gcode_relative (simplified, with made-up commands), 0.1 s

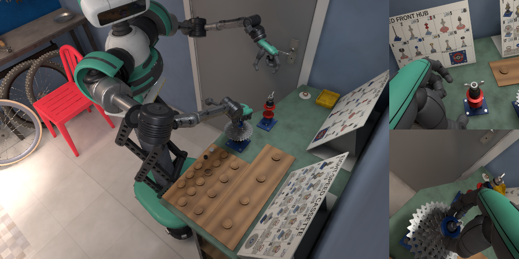R 444 -4 144, 1 2 -100, 26 97 2, 35, tips 12 23 124, 24 72 126, 6 76 126, -10 40 59, -21 40 54. L 526 214 271, -8 -42 -90, -98 20 -1, 40, tips 15 -9 117, 15 -85 118, 6 -43 75, -9 -40 66, -21 -39 60. Base. Camera 567 -792 995, -26 62 -74, 95 28 -10

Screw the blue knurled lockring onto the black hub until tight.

T1 G91 G1 X-0.5 Y-0.2 Z-0.2 A0.1 B-0.2 C-4.6 S20.4
T1 M100 (ring) 0.9 0.9 -0.6
T1 M100 (little) -0.3 1.0 -1.3
T2 G91 G1 X0.0 Y0.0 Z0.0 A0.0 B0.0 C0.0 S40.2
